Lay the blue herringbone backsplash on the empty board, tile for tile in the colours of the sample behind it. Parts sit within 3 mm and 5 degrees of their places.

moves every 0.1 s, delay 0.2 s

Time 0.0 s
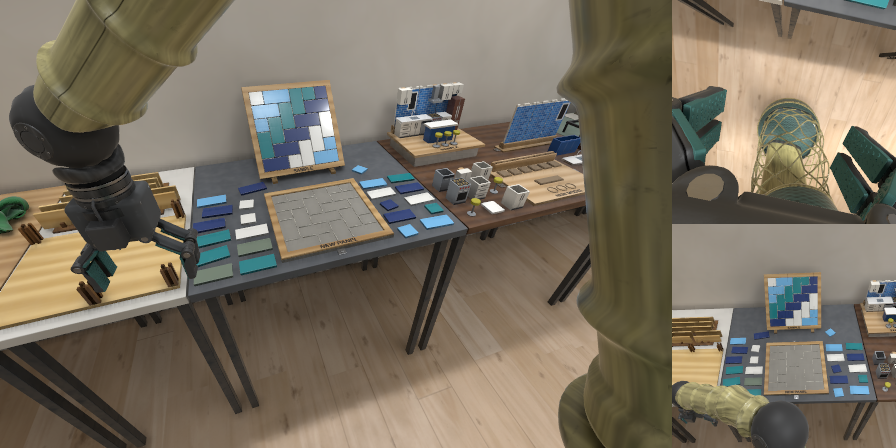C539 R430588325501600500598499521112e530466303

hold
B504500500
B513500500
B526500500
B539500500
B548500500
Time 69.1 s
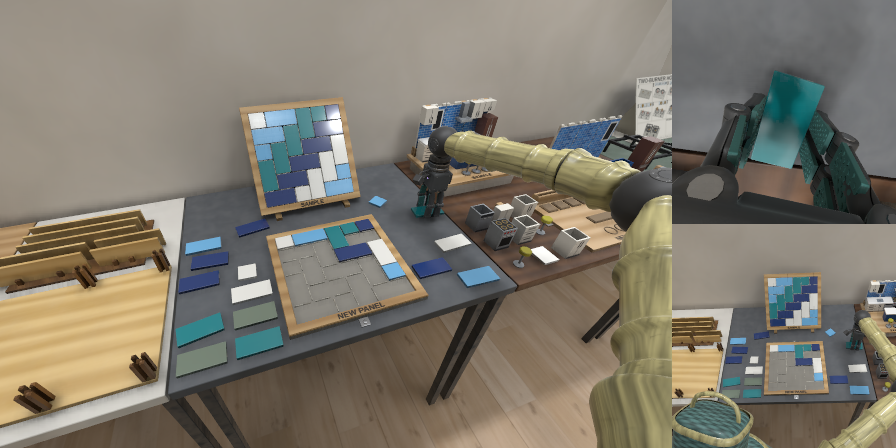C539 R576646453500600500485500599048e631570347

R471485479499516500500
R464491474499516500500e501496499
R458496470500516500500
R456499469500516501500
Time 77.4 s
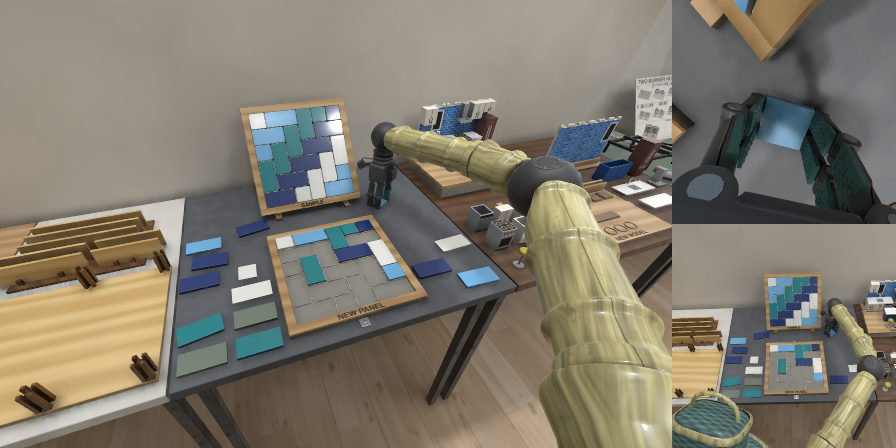C539 R537651470500600500559500581047e596574366

hold
R500494500500497500490
R499487499500494500500
R495482494500492499500
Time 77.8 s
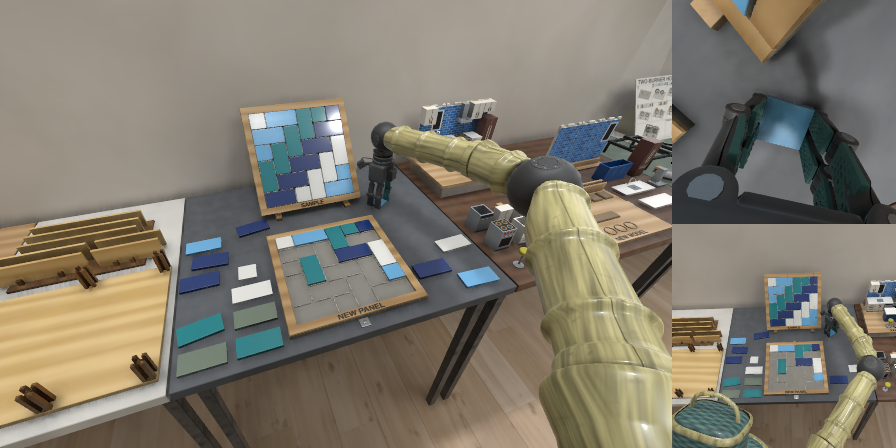C539 R537650470500600500558500582047e596574366

R491481488500490499500
R484482480499489500500e510491495
R477485473499489500500e512493494
R471492465499489500500e511493495
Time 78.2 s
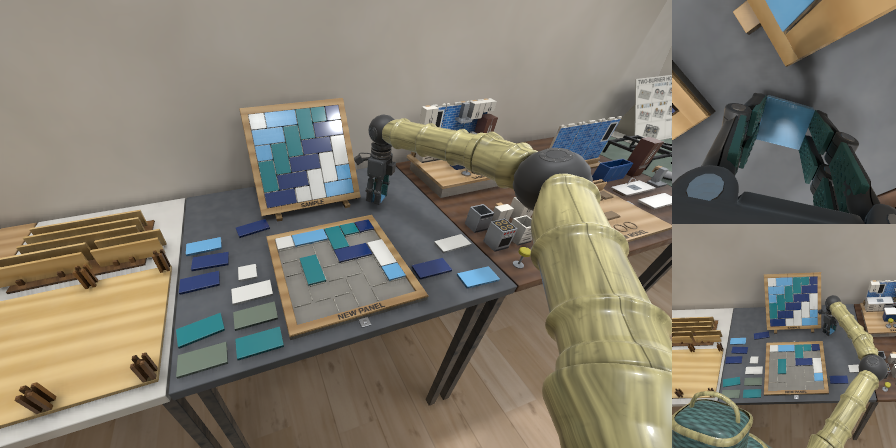C539 R533642465501600500545499589047e599569365

R466496460499489500500e509493496
R464499457499489500500e508496496
R464500458499489501500e506497497
R464501458499489501500e502497499
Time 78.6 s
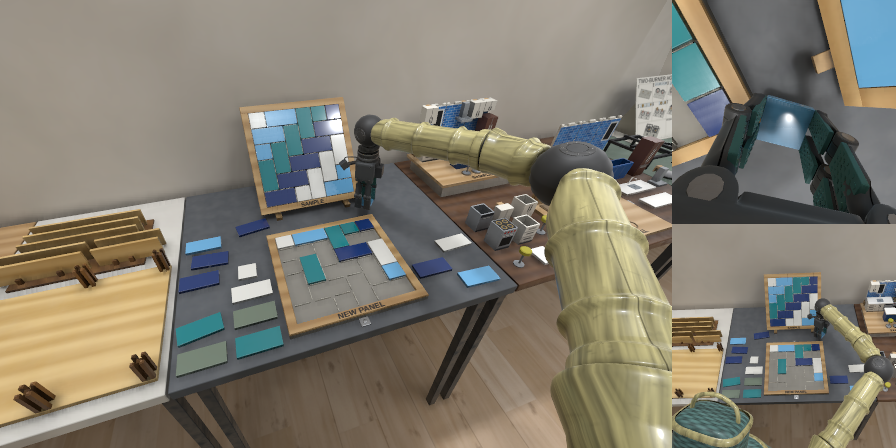C539 R520640449501600501530499595047e603566363

R465500458499489500500e499497500
R464500457499489500500e498497500
R464499457499489500500e496497501
R464499458499489500500e492498503
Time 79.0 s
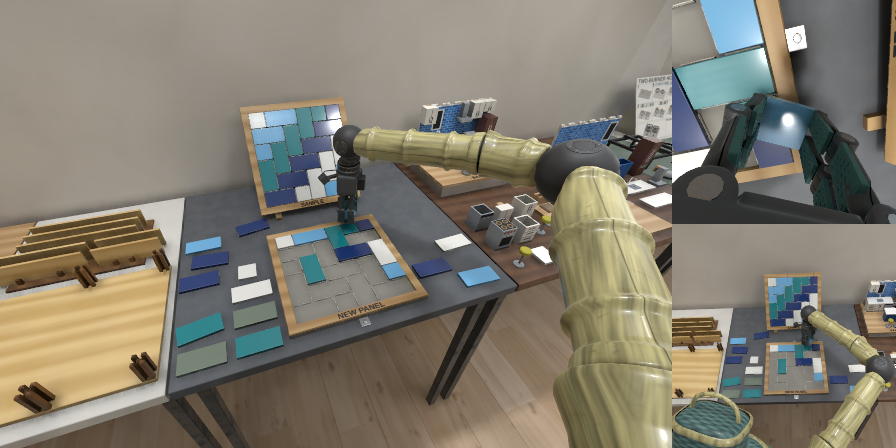C539 R505640431501600500514499599047e603564363

R465500458499489500500e489497504
R464501458499489500500e488497504
R465500459500490501500e486498505
R465502458500489501500e483500506
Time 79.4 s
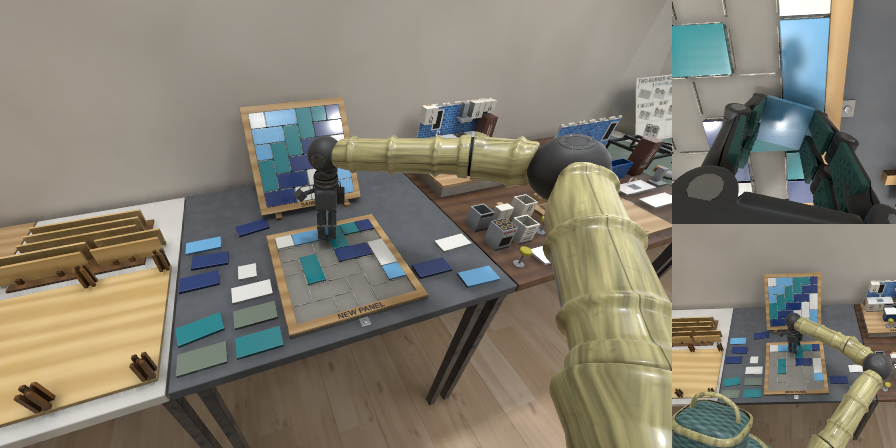C539 R490640412501600500497500600047e599563364

R466504459499489500500e482499506
R469505463499489500500e481501506
R474505470499489500500e484501505
R482506478499489500500e488503504
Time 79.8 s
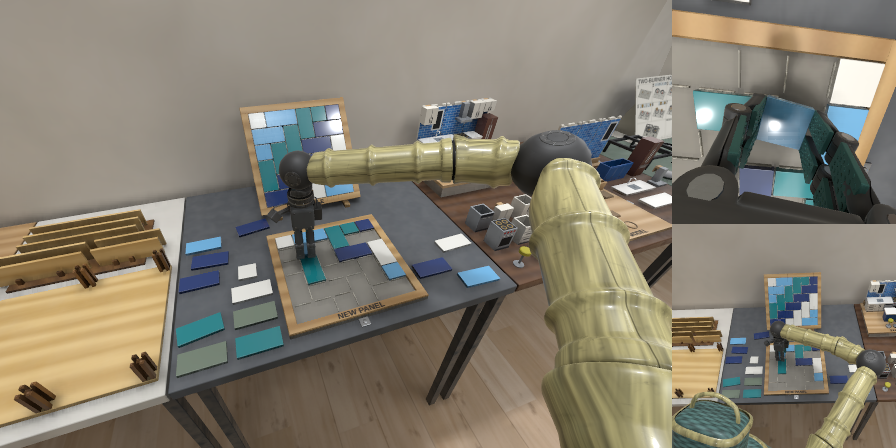C539 R476641395501600500481500598047e591563367

R489504486500490500500e491504503
R494502493500494501500e497502501
hold
hold
